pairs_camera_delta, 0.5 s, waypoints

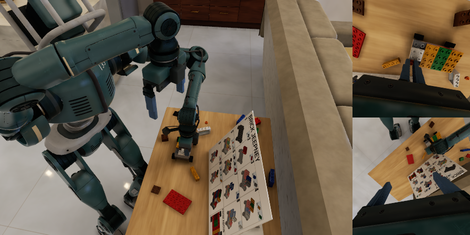R -23 -44 649, 3 71 70, 56 -59 58, 110. L 47 145 1070, 3 71 70, 22 -69 69, 9. Base. Camera 929, -3 -71 -70

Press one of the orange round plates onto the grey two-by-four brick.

R: position x=+0 y=+0 z=+0 | L: position x=+1 y=+6 z=+7 grip=-2 | base forward=+0 left=+0 turn_left=+0.0
